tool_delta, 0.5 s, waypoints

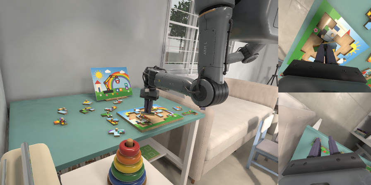R 435 336 949, 0 100 0, -16 0 -99, 28. L 76 336 828, 0 100 0, -91 0 42, 11. Base. Camera 408, 2 27 96, 100 -8 0

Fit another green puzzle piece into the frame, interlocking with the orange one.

R500500500 L399450503500499579489 B500500500
